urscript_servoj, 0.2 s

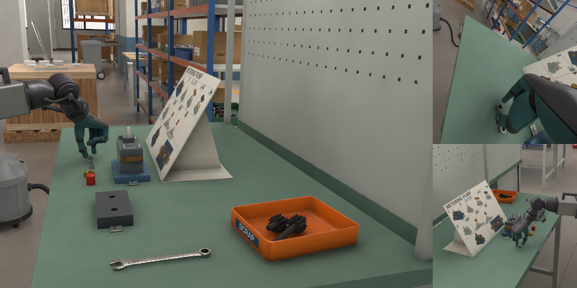R joints -39 97 81 19 -64 -32, 513 460 26, 1 0 -100, 39 92 0, 9, tips 15 28 122, 15 67 123, 7 37 87, -8 32 78, -18 32 71. Torso joints 513. Base. Camera 848 -760 388, 3 96 -26, 100 -2 3
servoj([-0.6791, 1.6844, 0.081, 0.3248, -1.1146, -0.5552])
rq_move(232)
set_thumb([0.015, 0.028, 0.122])
set_index([0.015, 0.067, 0.123])
set_middle([0.007, 0.037, 0.087])
set_ring([-0.008, 0.032, 0.078])
set_little([-0.018, 0.032, 0.071])
set_torso([0.513])
set_base([0.000, 0.000, 0.0000])

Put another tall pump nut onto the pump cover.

servoj([-0.6808, 1.6637, 0.079, 0.3275, -1.0938, -0.5610])
set_thumb([0.015, 0.029, 0.122])
set_middle([0.007, 0.036, 0.086])
set_ring([-0.008, 0.031, 0.078])
set_little([-0.018, 0.032, 0.070])
set_base([0.000, 0.000, -0.0002])
